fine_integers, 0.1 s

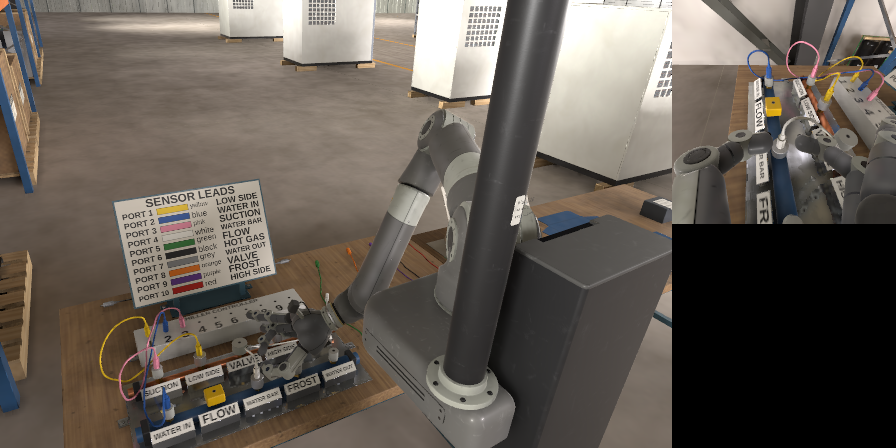R 427 240 122, 25 83 -50, 97 -25 6, 26, tips 0 -26 158, 30 123 159, 0 23 160, -30 124 157. Base. Camera -364 541 898, 76 -47 -45, -51 -86 3
42707,23987,12243,-18114,-14501,-10945,2565,0,-2552,15768,3034,12291,15865,0,2344,16017,-3034,12433,15739,0,0,0

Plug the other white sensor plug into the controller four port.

42725,22648,16334,-17769,-14909,-10945,2540,0,-2535,15777,3034,12490,15583,0,2394,15981,-3034,12465,15712,-16,-1,2
